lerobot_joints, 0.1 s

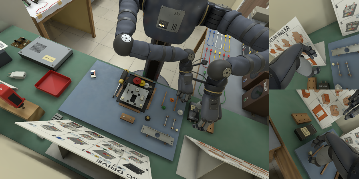R joints 82 -7 -102 103 39 -83 95, 393 185 42, 5 2 -100, 92 39 5, 32, tips 15 23 125, 24 71 126, 6 70 126, -10 41 66, -21 39 60. L joints 102 48 -100 109 61 -78 80, 579 210 165, 0 1 -100, -97 -25 0, 34, tips 15 -22 124, 24 -71 126, 6 -72 126, -10 -40 66, -21 -39 59. Torso joints 652. Camera 869 -32 708, -54 -6 -84, -26 96 10
{"right_j1.pos": 81.9, "right_j2.pos": -7.2, "right_j3.pos": -102.2, "right_j4.pos": 103.4, "right_j5.pos": 39.1, "right_j6.pos": -82.7, "right_j7.pos": 94.9, "right_grip.pos": 34, "right_thumb_x.pos": 14.8, "right_thumb_y.pos": 22.9, "right_thumb_z.pos": 124.7, "right_index_x.pos": 23.8, "right_index_y.pos": 70.5, "right_index_z.pos": 125.8, "right_middle_x.pos": 6.4, "right_middle_y.pos": 70.2, "right_middle_z.pos": 125.8, "right_ring_x.pos": -9.7, "right_ring_y.pos": 40.6, "right_ring_z.pos": 65.8, "right_little_x.pos": -21.1, "right_little_y.pos": 39.2, "right_little_z.pos": 59.5, "left_j1.pos": 102.0, "left_j2.pos": 47.5, "left_j3.pos": -100.3, "left_j4.pos": 108.6, "left_j5.pos": 60.6, "left_j6.pos": -78.0, "left_j7.pos": 79.9, "left_grip.pos": 35, "left_thumb_x.pos": 15.4, "left_thumb_y.pos": -22.5, "left_thumb_z.pos": 124.2, "left_index_x.pos": 23.7, "left_index_y.pos": -71.3, "left_index_z.pos": 125.6, "left_middle_x.pos": 6.0, "left_middle_y.pos": -71.5, "left_middle_z.pos": 125.8, "left_ring_x.pos": -10.1, "left_ring_y.pos": -40.4, "left_ring_z.pos": 66.0, "left_little_x.pos": -21.1, "left_little_y.pos": -39.5, "left_little_z.pos": 59.2, "t1.pos": 652.2}

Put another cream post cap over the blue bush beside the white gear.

{"right_j1.pos": 78.9, "right_j2.pos": -6.6, "right_j3.pos": -102.0, "right_j4.pos": 103.1, "right_j5.pos": 36.5, "right_j6.pos": -83.2, "right_j7.pos": 93.8, "right_grip.pos": 22, "right_thumb_x.pos": 15.2, "right_thumb_y.pos": 29.0, "right_thumb_z.pos": 124.7, "right_index_x.pos": 23.9, "right_index_y.pos": 63.4, "right_index_z.pos": 125.8, "right_middle_x.pos": 6.5, "right_middle_y.pos": 64.2, "right_middle_z.pos": 125.8, "right_ring_x.pos": -9.8, "right_ring_y.pos": 40.4, "right_ring_z.pos": 64.9, "right_little_x.pos": -21.6, "right_little_y.pos": 39.2, "right_little_z.pos": 59.7, "left_j1.pos": 101.8, "left_j2.pos": 47.5, "left_j3.pos": -100.4, "left_j4.pos": 108.6, "left_j5.pos": 60.5, "left_j6.pos": -77.9, "left_j7.pos": 80.0, "left_grip.pos": 35, "left_thumb_x.pos": 15.5, "left_thumb_y.pos": -22.5, "left_thumb_z.pos": 124.3, "left_index_x.pos": 23.6, "left_index_y.pos": -71.4, "left_index_z.pos": 125.6, "left_middle_x.pos": 6.0, "left_middle_y.pos": -71.6, "left_middle_z.pos": 125.8, "left_ring_x.pos": -10.1, "left_ring_y.pos": -40.4, "left_ring_z.pos": 66.1, "left_little_x.pos": -21.5, "left_little_y.pos": -39.5, "left_little_z.pos": 58.6, "t1.pos": 653.6}
